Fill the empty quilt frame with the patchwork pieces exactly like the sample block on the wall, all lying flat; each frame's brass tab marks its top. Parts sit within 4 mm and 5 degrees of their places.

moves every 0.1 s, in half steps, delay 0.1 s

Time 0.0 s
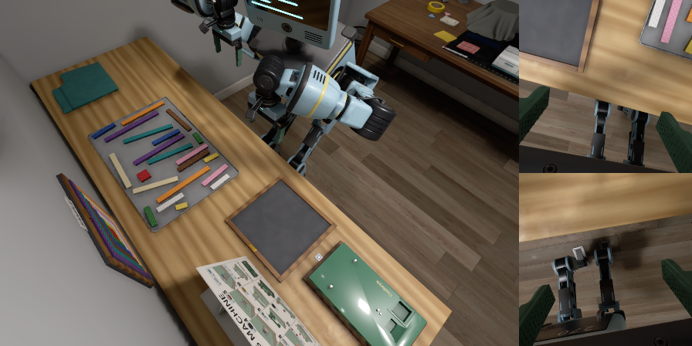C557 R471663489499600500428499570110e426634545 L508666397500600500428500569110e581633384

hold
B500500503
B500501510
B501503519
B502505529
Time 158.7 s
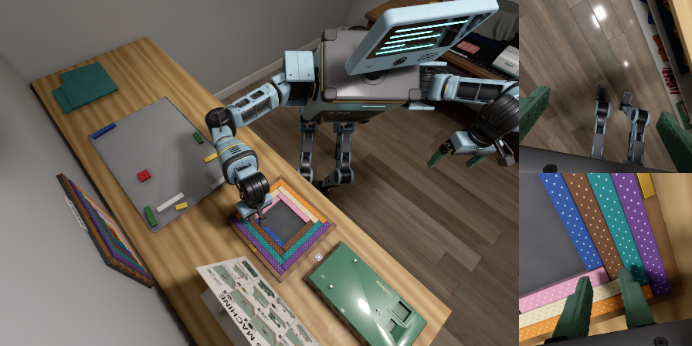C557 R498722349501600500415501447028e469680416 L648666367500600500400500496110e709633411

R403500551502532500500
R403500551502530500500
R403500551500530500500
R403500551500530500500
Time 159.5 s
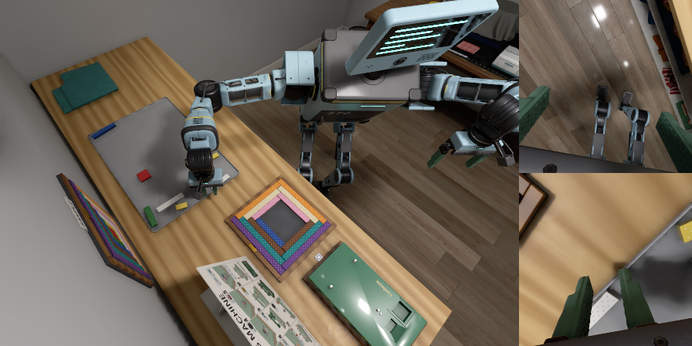C557 R457722372501600500400501490028e456675446 L648666367500600500400500496110e709633411

R403500551500530500500
R403500551500530500500
R403500551500530500500
R403500551500530502500
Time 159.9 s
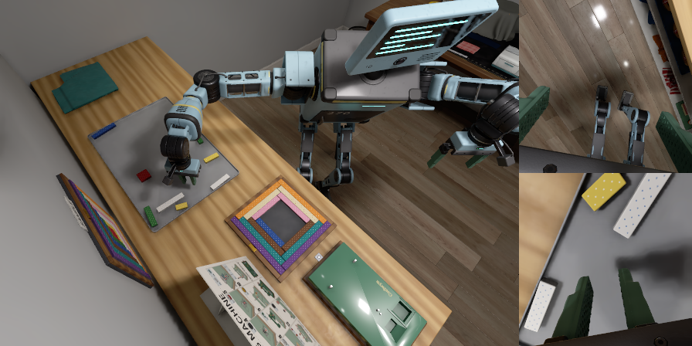C557 R436722383501600500401501514028e454671456 L648666367500600500400500496110e709633411

R403500553500530502500
R405502553502530500500
R403506553502532500500
R405510551500532502500
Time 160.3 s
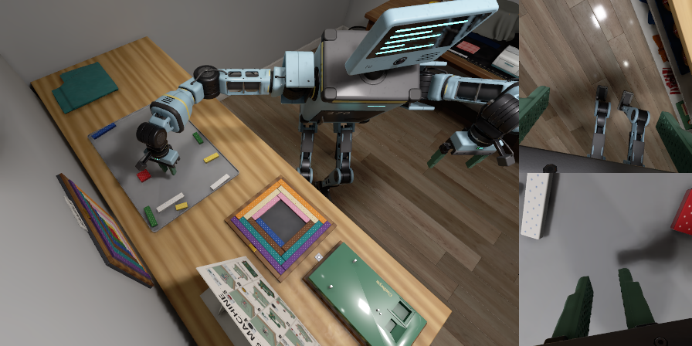C557 R415722394502600500407501536028e454670460 L648666367500600500400500496110e709633411

R407512548500530502500
R421514543500524500500
R438516532500518500500
R459514521500512502500
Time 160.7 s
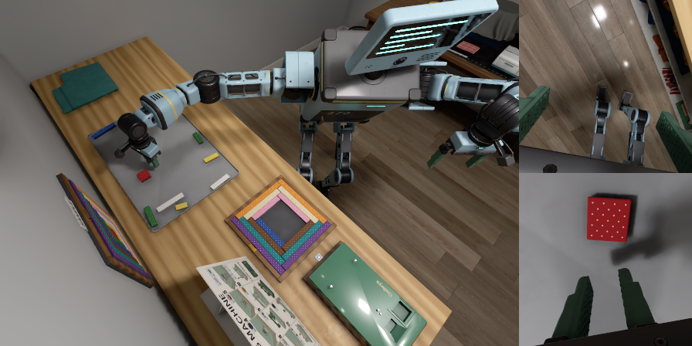C557 R397725404502600499416502554028e454671456 L648666367500600500400500496110e709633411

R479510509502508502500
R492504505
hold
hold
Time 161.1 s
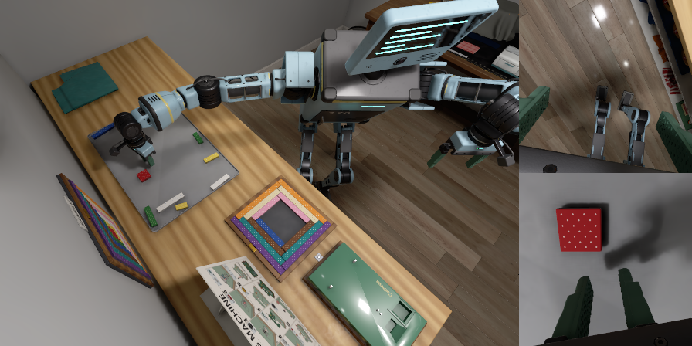C557 R393726407501600500419501558028e455673451 L648666367500600500400500496110e709633411

hold
B500499500
B499495499
B497491498
B495486497
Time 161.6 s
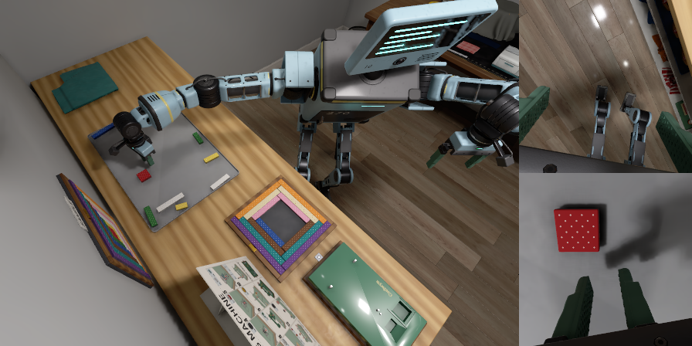C557 R391726407501600500419500558028e453673452 L647666367500600500400500496110e707633411

B494481497
B493476496
B492473495
B491470494
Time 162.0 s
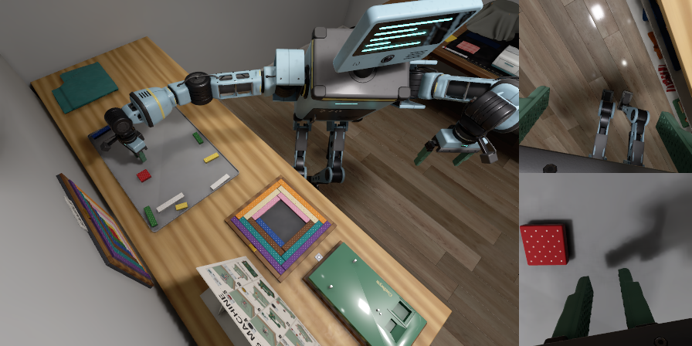C557 R382726412501600500419501559028e446673455 L637666369500600500400500497110e699633412

B490467494
B489465493
B489464493
B488463493
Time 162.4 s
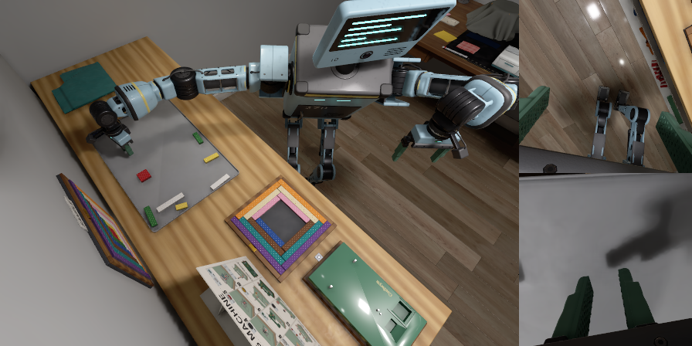C557 R366726420501600500421501561028e431673462 L620666373500600500400500499110e684633414

B488462493
B489463492
B489464493
B489466493
